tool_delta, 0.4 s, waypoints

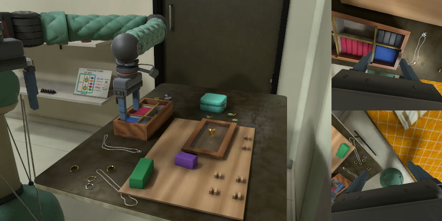R -298 195 474, 0 100 0, -72 0 -70, 110. L -121 366 880, 0 100 0, -36 0 -93, 77. Camera 441, 0 38 92, 100 1 0

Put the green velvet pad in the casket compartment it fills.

R500501500500500500500 L547569483500500495532
